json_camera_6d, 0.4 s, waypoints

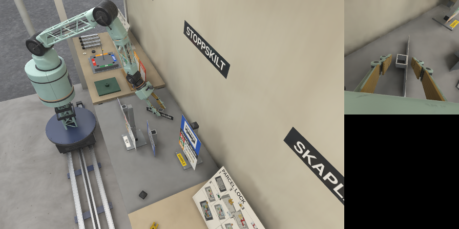R -97 -36 1834, 56 73 40, -42 66 -62, 76. Base. Camera 1379, 4 -67 -74
{"arm": {"position": [-0.097, -0.036, 1.834], "rotation": [0.716, -0.179, -0.675, -0.419, 0.662, -0.621], "gripper": 0.076}, "base": [0.000, 0.000, 0.000]}

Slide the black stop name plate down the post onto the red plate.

{"arm": {"position": [-0.097, -0.037, 1.833], "rotation": [0.714, -0.181, -0.676, -0.419, 0.663, -0.620], "gripper": 0.036}, "base": [0.000, 0.000, 0.000]}
